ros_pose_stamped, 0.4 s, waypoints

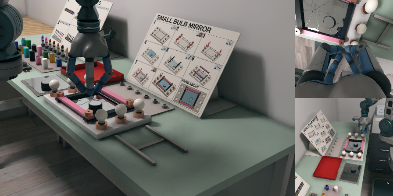R 406 -203 133, 0 0 -100, -48 -88 0, 17, tips 0 -17 157, 19 0 157, 0 19 157, -19 0 157. Camera -69 -1047 501, 58 72 -38, 79 -62 4
pose: {position: {x: 0.4060, y: -0.2035, z: 0.1331}, orientation: {x: -0.969, y: 0.246, z: 0.000, w: 0.001}}
gripper: {position: 0.0174}
thumb: {thumb_x: 0.0000, thumb_y: -0.0175, thumb_z: 0.1573}
index: {index_x: 0.0187, index_y: 0.0000, index_z: 0.1572}
middle: {middle_x: 0.0000, middle_y: 0.0190, middle_z: 0.1572}
ring: {ring_x: -0.0191, ring_y: 0.0000, ring_z: 0.1572}

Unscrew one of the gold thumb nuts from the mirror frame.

pose: {position: {x: 0.4042, y: -0.1930, z: 0.1082}, orientation: {x: -0.784, y: 0.621, z: 0.001, w: 0.002}}
gripper: {position: 0.0150}
thumb: {thumb_x: 0.0000, thumb_y: -0.0165, thumb_z: 0.1573}
index: {index_x: 0.0177, index_y: 0.0000, index_z: 0.1572}
middle: {middle_x: 0.0000, middle_y: 0.0180, middle_z: 0.1572}
ring: {ring_x: -0.0181, ring_y: 0.0000, ring_z: 0.1572}
